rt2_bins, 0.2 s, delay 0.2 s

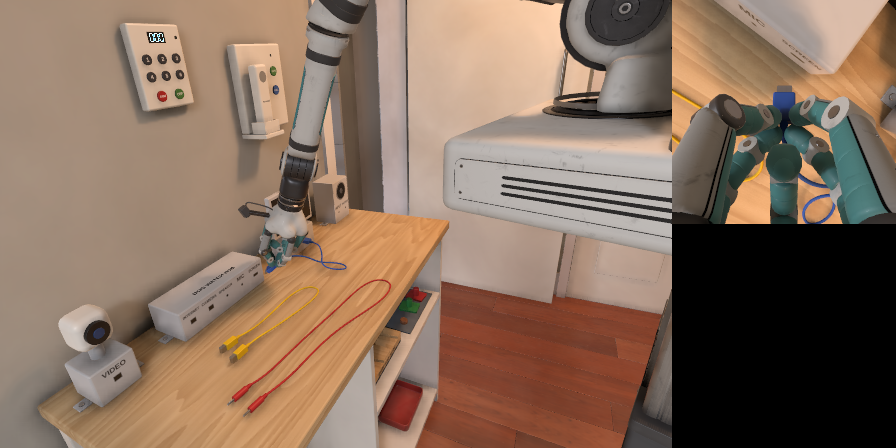R 662 111 77, 28 18 -94, -2 -98 -19, 15, tips 0 -17 145, 19 -5 147, 6 6 144, 13 -17 94, -8 -4 145. Base. Camera -38 570 512, 67 -63 -39, -71 -70 -9

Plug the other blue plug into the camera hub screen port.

0 124 129 126 123 109 115 231 128 128 128 128 128 128 128 128 128 128 128 128 128 128 128 128 128 128
